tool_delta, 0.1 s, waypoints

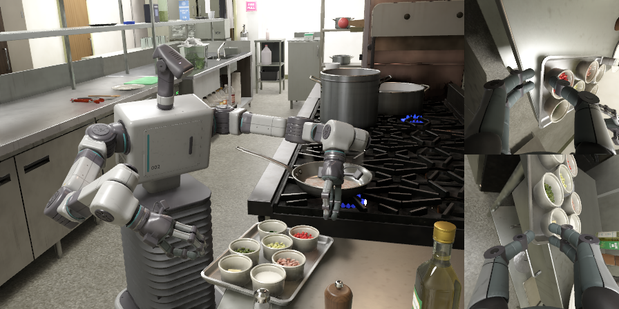R -108 548 943, 77 63 13, 63 -69 -36, 21, tips 0 -20 145, 12 19 147, -12 19 147. L 253 547 1127, -19 83 -52, -42 -55 -72, 22, tips 0 20 146, 12 -19 147, -12 -19 147. Camera 1521, -1 31 95, 100 3 0

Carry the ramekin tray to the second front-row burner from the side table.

R498499502500500501501t500500500i500500500m500500500 L501499503500499500501t500500500i500500500m500500500
